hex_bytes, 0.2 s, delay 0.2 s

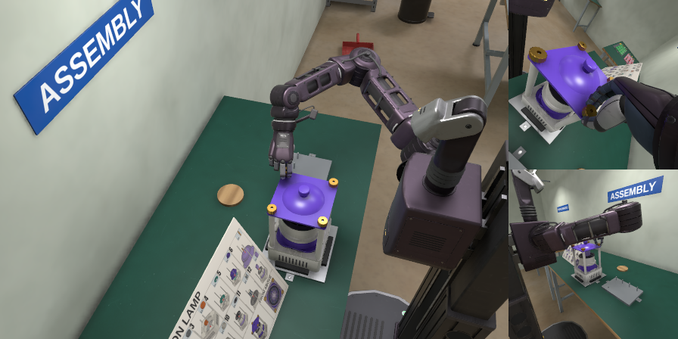R 58 867 773, 0 100 0, -12 0 -99, 19, tips 13 23 105, 20 53 106, 5 55 105, -8 34 55, -18 32 49. Base. Camera 1124, -3 74 67, 100 3 0

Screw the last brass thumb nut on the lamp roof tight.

7FC8047F6800806CAFF748008008007FA7ED7F97FF7F28008017FF7F37FD8007F2800800800
